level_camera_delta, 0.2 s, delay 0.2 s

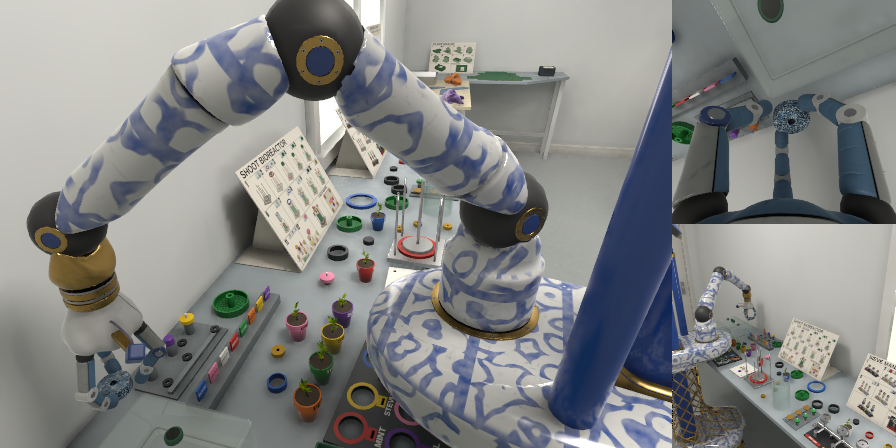R -312 454 384, -5 100 0, -94 -5 -35, 39, tips 0 -24 144, 27 11 146, -27 12 146. Base. Camera 602, -1 48 88, 100 2 0

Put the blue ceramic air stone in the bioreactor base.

R581481586498542498485t500500500i489498496m511498497 B500500500
